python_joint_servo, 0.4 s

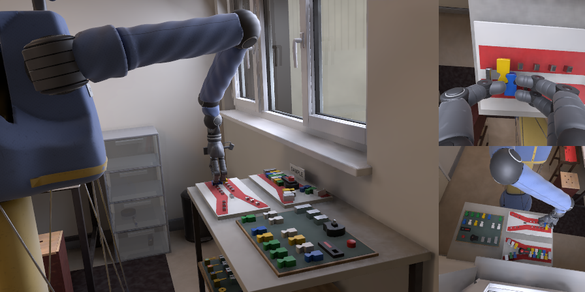R joints 100 -4 -124 96 -55 7 -72, 646 173 40, -1 0 -100, -15 -99 0, 16, tips 0 -22 159, 15 16 160, -15 17 160. Torso joints 739. Camera 59 -1309 537, 37 90 -21, 92 -39 -7
arm.servo_j([1.742, -0.072, -2.173, 1.675, -0.959, 0.116, -1.265])
arm.gripper.move(0.016)
arm.move_thumb(0.000, -0.022, 0.159)
arm.move_index(0.015, 0.016, 0.160)
arm.move_middle(-0.015, 0.017, 0.160)
torso.move(0.739)

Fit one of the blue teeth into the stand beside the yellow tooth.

arm.servo_j([1.746, -0.069, -2.170, 1.680, -0.961, 0.117, -1.263])
arm.gripper.move(0.030)
arm.move_thumb(0.000, -0.030, 0.160)
arm.move_index(0.015, 0.026, 0.160)
arm.move_middle(-0.015, 0.027, 0.160)
